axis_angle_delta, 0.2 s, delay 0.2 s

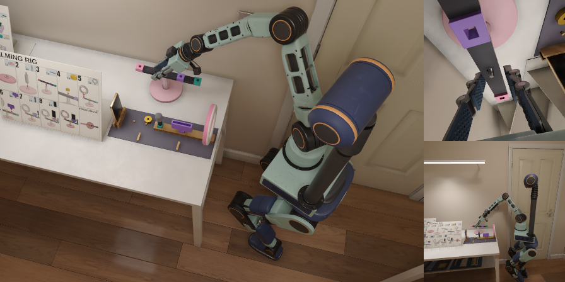R 676 36 116, 58 28 -77, -43 90 1, 38. Base. Camera -65 740 1511, 25 -37 -89, -81 -59 2

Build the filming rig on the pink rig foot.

position: 0.1 0.0 1.0; gripper: 4.0
base: 0.0 0.0 0.0
